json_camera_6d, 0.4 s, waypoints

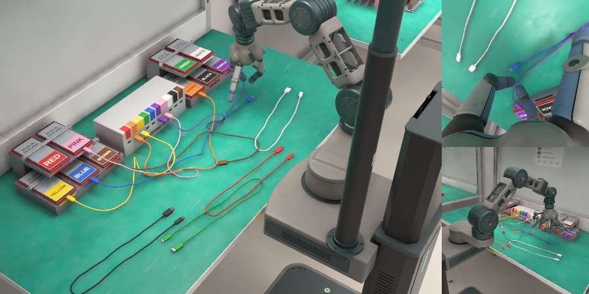R 88 -229 1991, 8 65 75, -89 -29 35, 7, tips 0 -13 158, 124 0 138, 0 13 158, -125 0 138. Base. Camera 1201, 0 -77 -64
{"arm": {"position": [0.088, -0.229, 1.991], "rotation": [-0.450, 0.697, -0.558, -0.890, -0.295, 0.349], "gripper": 0.007, "thumb": [0.000, -0.013, 0.158], "index": [0.124, 0.000, 0.138], "middle": [0.000, 0.013, 0.158], "ring": [-0.125, 0.000, 0.138]}, "base": [0.000, 0.000, 0.000]}

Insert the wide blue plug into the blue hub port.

{"arm": {"position": [0.117, -0.245, 2.015], "rotation": [-0.604, 0.641, -0.473, -0.789, -0.396, 0.470], "gripper": 0.007, "thumb": [0.000, -0.013, 0.158], "index": [0.124, 0.000, 0.138], "middle": [0.000, 0.013, 0.158], "ring": [-0.124, 0.000, 0.137]}, "base": [0.000, 0.000, 0.000]}
